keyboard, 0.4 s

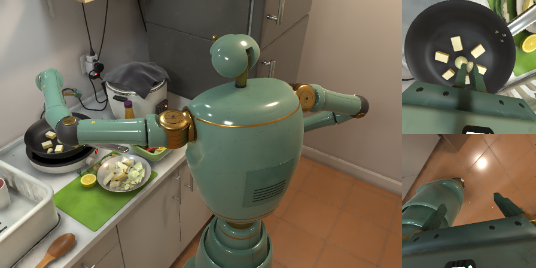R 391 1158 1252, 0 100 0, 91 0 41, 110. L -529 867 1144, 2 100 0, 20 -1 -98, 14. Base. Camera 1869, 1 61 79, 100 -1 0

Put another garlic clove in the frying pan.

L> a71 f20 w6 e5 x3
